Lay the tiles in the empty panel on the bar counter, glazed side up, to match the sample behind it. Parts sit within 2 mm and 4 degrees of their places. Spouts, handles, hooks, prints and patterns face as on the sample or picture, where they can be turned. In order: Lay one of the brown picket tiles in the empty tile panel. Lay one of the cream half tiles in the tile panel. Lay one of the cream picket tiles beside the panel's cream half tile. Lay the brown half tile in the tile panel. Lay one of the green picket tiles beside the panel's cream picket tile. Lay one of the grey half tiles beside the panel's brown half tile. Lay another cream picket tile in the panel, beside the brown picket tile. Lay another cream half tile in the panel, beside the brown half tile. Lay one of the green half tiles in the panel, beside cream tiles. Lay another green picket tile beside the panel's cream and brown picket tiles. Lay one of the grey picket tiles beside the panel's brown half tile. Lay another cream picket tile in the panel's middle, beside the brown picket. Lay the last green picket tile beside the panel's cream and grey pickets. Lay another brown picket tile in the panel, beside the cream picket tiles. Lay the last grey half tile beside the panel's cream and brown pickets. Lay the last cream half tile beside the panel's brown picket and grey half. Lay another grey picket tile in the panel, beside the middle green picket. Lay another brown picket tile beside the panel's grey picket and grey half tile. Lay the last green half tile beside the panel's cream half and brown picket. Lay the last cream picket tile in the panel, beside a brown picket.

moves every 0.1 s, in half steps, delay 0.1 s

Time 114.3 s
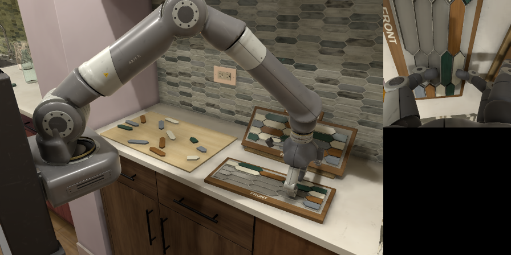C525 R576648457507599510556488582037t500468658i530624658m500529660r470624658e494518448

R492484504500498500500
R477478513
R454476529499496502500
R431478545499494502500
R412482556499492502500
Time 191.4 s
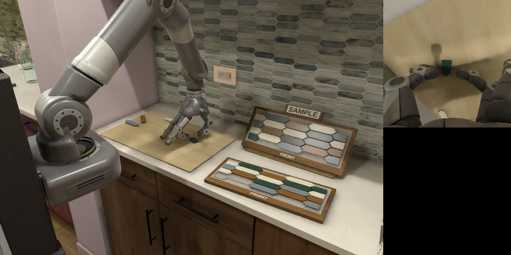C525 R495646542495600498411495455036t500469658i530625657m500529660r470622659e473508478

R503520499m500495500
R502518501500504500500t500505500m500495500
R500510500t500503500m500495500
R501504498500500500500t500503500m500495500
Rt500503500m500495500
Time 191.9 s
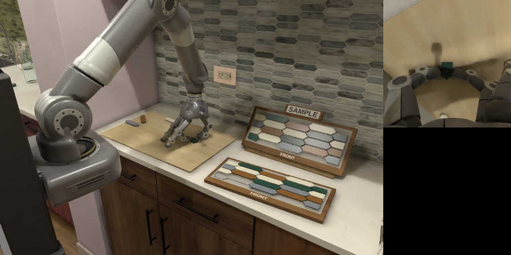C525 R495649543495600498409495458026t500474658i530625657m500523660r470621660e474510479

R500500500t500503500m500495500
Rt500504500m500495500
Rt500504500m500495500
Rt500500499m500499499
Rt500501498i500497503m500497498r500502498
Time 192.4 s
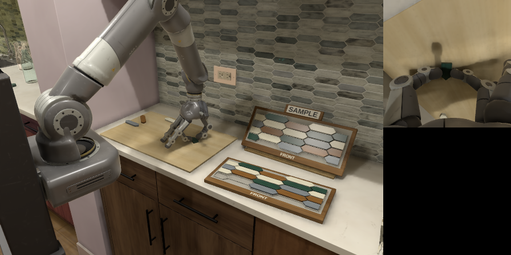C525 R495649543495600498410495458016t500477659i530625657m500517661r470621660e474510479

Ri500494505r500499501
R501498498t500502499i500493506m500496498r500498502
R501492498i500493506r500498502
R501486498500502500500i500493506r500498502
R501482496500506500500i500495504
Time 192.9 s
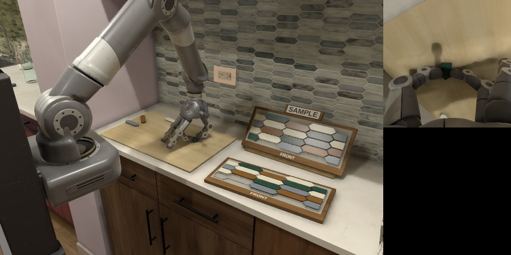C525 R496649542495600498409495458016t500477658i530617663m500517660r470619662e474509479

R505476486500516500500i500499500r500498501
R510474475499528502500i500502498
R513476463499540502500r500498501
R515480452499552502500r500495503
R519484447501560503500
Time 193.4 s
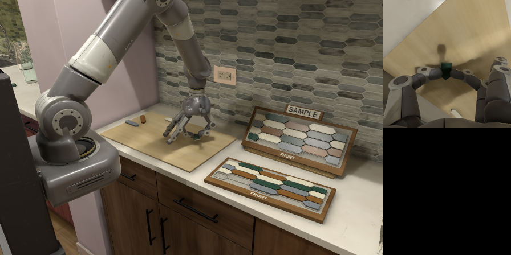C525 R498642536494600499402494483016t500477658i530611668m500517660r470615664e472504474

R519492443501564503500
R520498441499564502500
R519498443499564502500
R520500441501564503500
R520500441502564501500
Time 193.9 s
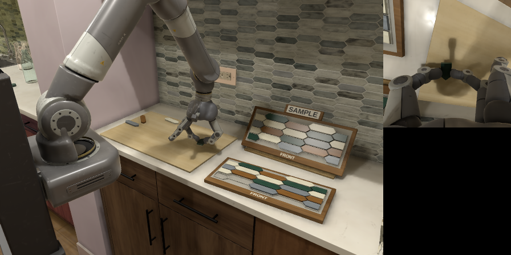C525 R503641520493600503411492544016t500477658i530611668m500517660r470611667e468498466

R519500440500566500500
R517498442499566502500
R519500443501564503500
R520500441502564501500
R519500440502564501500
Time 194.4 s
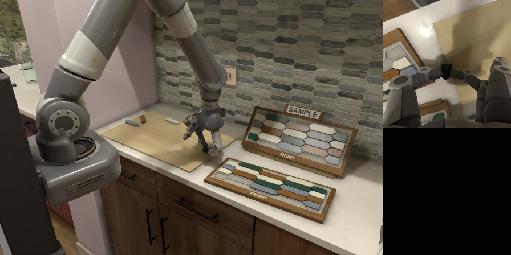C525 R509641504495600508455491589016t500477658i530611668m500517660r470611667e466494460

R519498443501564498500
R519500443500564500500e484490494
R519500443502564501500
R519500443501564498500
R517502442501564498500
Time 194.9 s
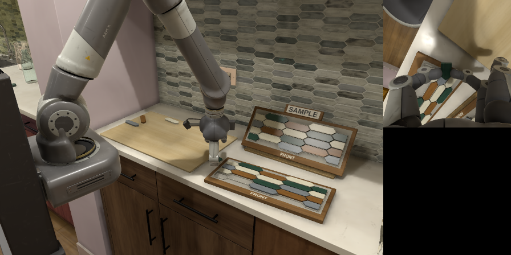C525 R514641487502599511517489598016t500477658i530611668m500517660r470611667e462491456

R516502451500556500500
R512504460500544500500
R509510472500526500500
R505514482498510499500
R504512491
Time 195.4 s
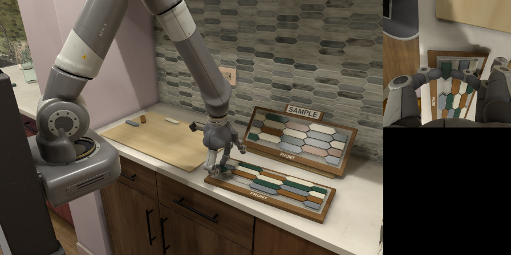C525 R518642476506599510555488583016t500477658i530611668m500517660r470611667e462491455

R501508498500500500500
R500504500
hold
hold
hold
R497508501501500498500
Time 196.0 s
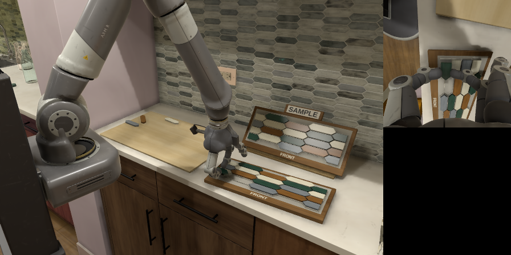C525 R518644475506599510555488582016t500477658i530611668m500517660r470611667e463491455

R497516501
R498516499
R499510502
R499506502
R500506500
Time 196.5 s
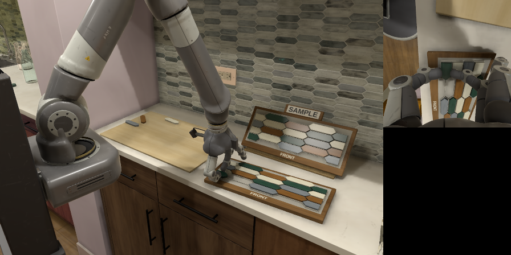C525 R518647476507599510555487582016t500477658i530611668m500517660r470611667e465493455

hold
hold
hold
Rt500501500i500503498m500498499
R500498500t500500499i500501500m500499500
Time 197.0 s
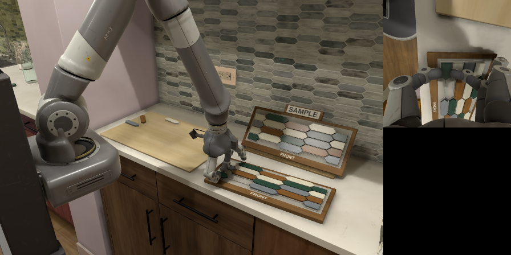C525 R518648476507599510555487582016t500477658i530611668m500517660r470611667e466493455

Rt500498500m500502500
R500494500t500497500m500503500
R498488503t500495500m500507500r500502499
R494482513500502500500t500492500i500507495m500511500r500507495
R485478536t500494500i500510492r500510493
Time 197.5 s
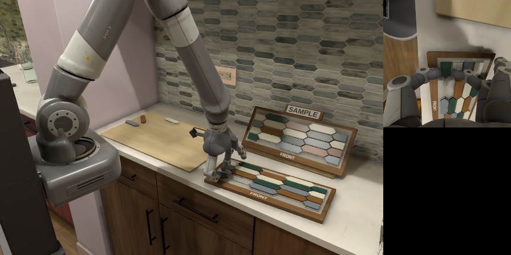C525 R518646476507599510555487582022t500474658i530612667m500520660r470612667e465492455

R476476561499502502500i500510492r500509493
R465480585499504502500r500506495
R459486600499504502500i500505496r500503497
R456494608497504501500i500503497r500502498
R457498611497504501500
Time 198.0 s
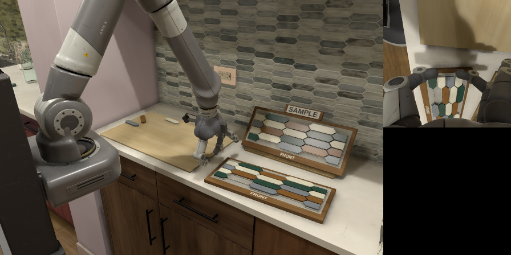C525 R510641494506599510558488581037t500468658i530622659m500529660r470623658e456490464

R456500612499504502500i500503497r500501499
R457500611499504502500
R455500610499504502500i500505496
R454500611500504500500e464520560
R454500611500504500500i500502498e464524560
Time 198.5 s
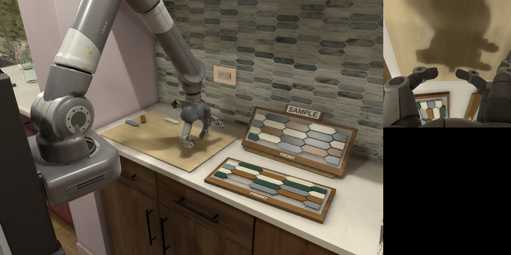C525 R498641525506600507562491578037t500468658i530622659m500529660r470624657e447494481

R455500610499504502500e469526556
R457500611e471530553
R457500611502504501500e471532553
R454498611502504501500
R454498611499504502500
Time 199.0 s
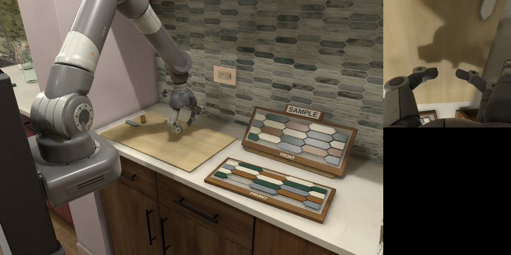C525 R485641557505600505565493576037t500468658i530624657m500529660r470624657e438502498

R457500611499504502500
R459502607500504500500
R462512592
R470522574502502501500
R480522551
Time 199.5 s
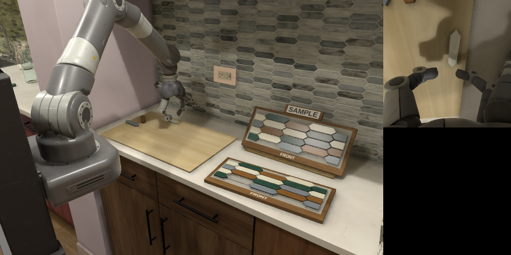C525 R473642586504600503568495573037t500468658i530624657m500529660r470624657e431516513

R489518531
R497510512
R501504503
hold
hold
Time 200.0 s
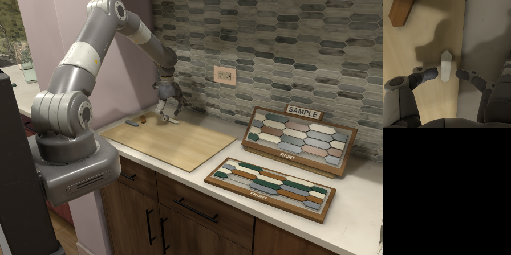C525 R470646594504600504568495573037t500468658i530624657m500529660r470624657e431522517

hold
R501510498500502500500t500505500m500496500
R501518498500504500500m500495500
R501518498t500505500m500495500
R500512500t500503500m500495500
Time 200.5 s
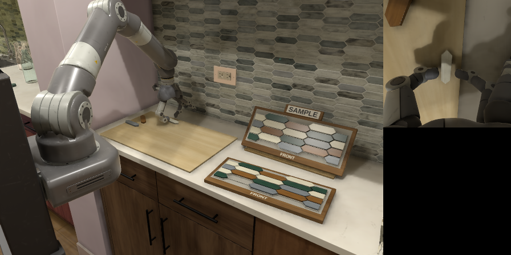C525 R470648594504600504569495572031t500471658i530624657m500526660r470624657e431523518

Rt500503500m500495500
R500500500t500503500m500495500
Rt500503500m500495500
Rt500504500m500495500
Rt500504500m500495500
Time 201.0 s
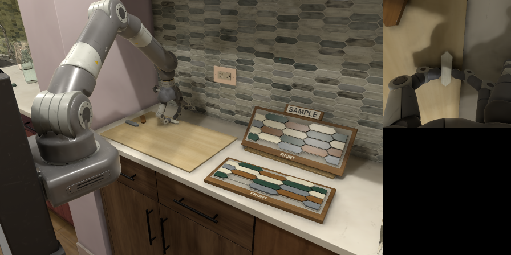C525 R470650594504600504570495572020t500475658i530624657m500519660r470624657e431524518

Rt500504500m500495500
Rt500501499i500499501m500497499r500499501
Rt500501498i500495505m500497497r500495504
R500498500i500493506m500497497r500494505
R501494498i500495504r500494505
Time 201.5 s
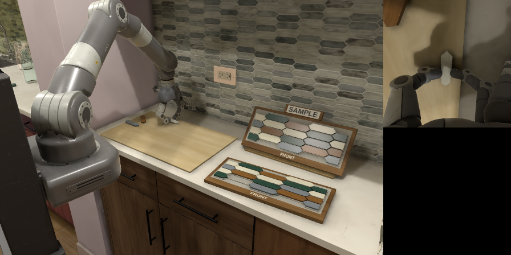C525 R470649594504600504570494572016t500477658i530623658m500517661r470623658e431524518

R502486497i500497502r500495504
R505480489r500494504
R513476473r500494504
R523474455500498500500
R534476431i500504497r500497503
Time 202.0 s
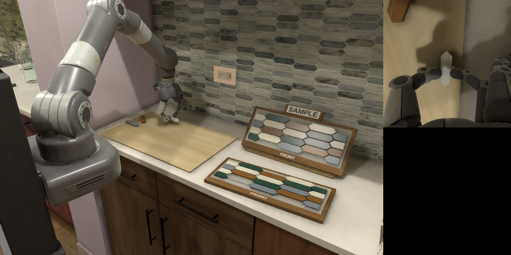C525 R471646591504600504569494572016t500477658i530612667m500516660r470614665e432520516

R544480414500496500500
R550484401500496500500
R553490393500496500500
R554496392501496498500
R555500393501496498500
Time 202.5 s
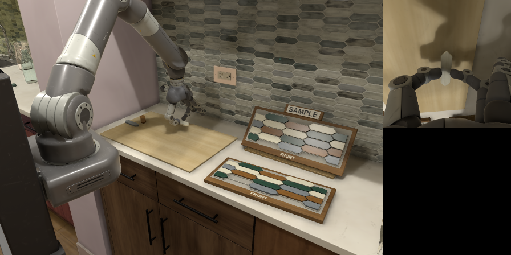C525 R484641567504600505567493574016t500477658i530614666m500516660r470611668e438506503

R555500393498496499500
R555500393498496499500
R553500393500496500500e528478451
R554500392500496500500
R554500392501496498500
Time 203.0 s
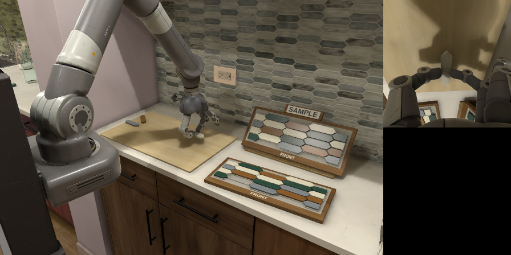C525 R499641537505600507563491577016t500477658i530614666m500516660r470611668e447498488

R555498393501496498500
R554500392500496500500
R554500392500496500500
R555500393498496499500
R555498393499496497500
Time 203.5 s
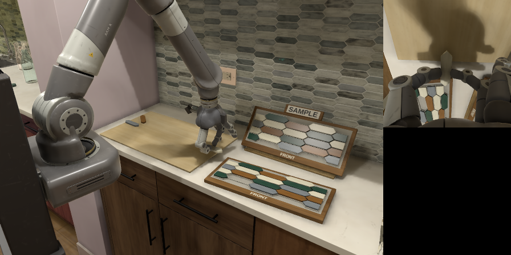C525 R514641507506599509560490580016t500477658i530614666m500516660r470611668e457494472

R553500393501496498500
R552500395
R547504406500498500500
R540506423501496498500
R529510447
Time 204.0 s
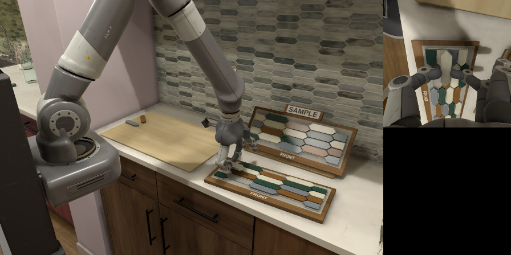C525 R529641478506599510557489582016t500477658i530614666m500516660r470611668e466494457

R518512466
R508512484
R502508497
R500504500
hold
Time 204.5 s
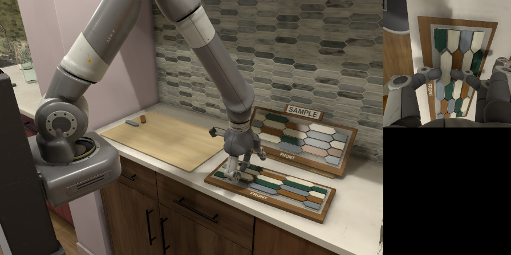C525 R533644469507599510556488582016t500477658i530614666m500516660r470611668e471496452

hold
hold
R499506502
R501514503
R502516501
R501510498500498500500
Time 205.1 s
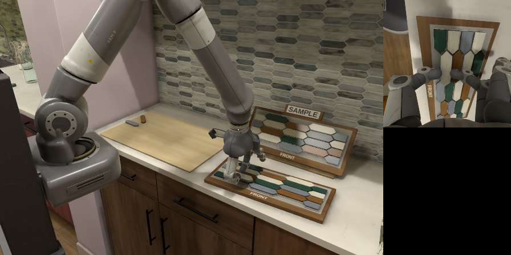C525 R533646469507599510556488582016t500477658i530614666m500516660r470611668e472497452

R500506500
R500504500
hold
hold
hold
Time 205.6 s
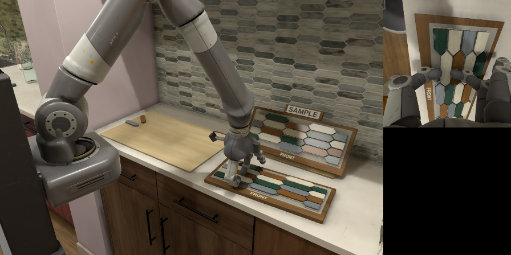C525 R534648469507599510555488583016t500477658i530614666m500516660r470611668e473498452

Rt500501500i500502499m500499500
Rt500501500i500501500m500499500
Rt500498500m500502500
Rt500497500m500503500
Rt500494500m500506500r500501499
Rt500488501i500506496m500514500r500507495
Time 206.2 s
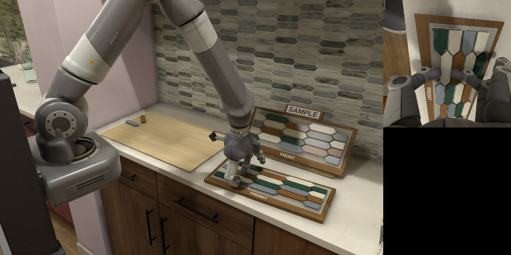C525 R534648469507599510555488583020t500475658i530614666m500518660r470611668e473498452

Rt500486506i500507495m500521508r500510492
Rt500487509i500507494m500518510r500510492
Rt500491507i500506494r500507494
Ri500505496m500510506r500505496
Rt500494503m500509505
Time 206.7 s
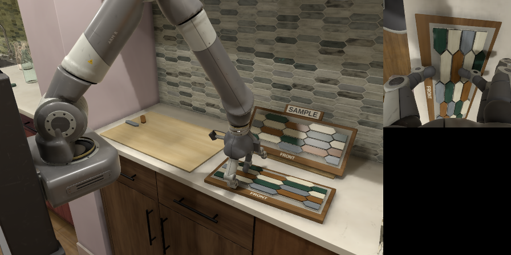C525 R534646469507599510555487583051t500462665i530619662m500536667r470622659e473497452

Rt500491503i500503497m500510505
Rt500494500i500504496
Rt500494498i500505496m500508503
R498512499t500495498i500505496
R498508499t500496498i500504496
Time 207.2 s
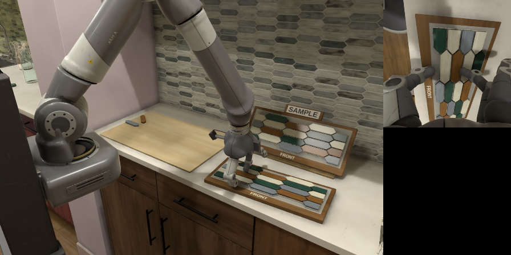C525 R534646469507599511555487582056t500460664i530623659m500540670r470624657e472497452

R499502502i500501499
R501494503t500500501m500507502
R501482503t500500503i500503497
R501472503t500500504m500504500
R507462493m500496498
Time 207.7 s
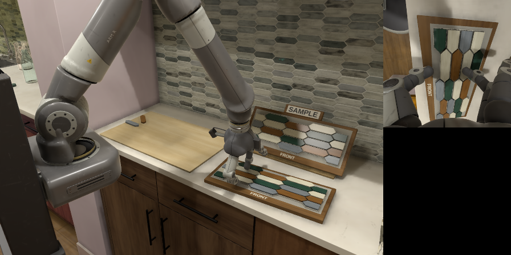C525 R534643469507599510555488583066t500457665i530623659m500547672r470624657e471496452

R521452476t500500502m500495498
R534448460m500495499
R542450451e494492484
R550454447
R556456441
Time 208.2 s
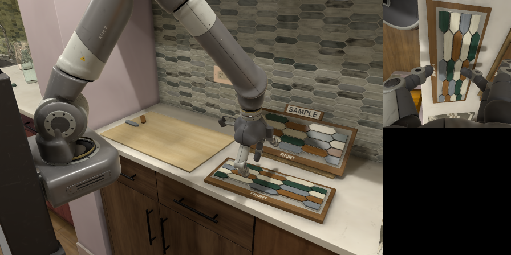C525 R542630460507599510555488583061t500457668i530622659m500541670r470624657e466492448

R559460434
R562464429
R565468428
R568470428
R566472427
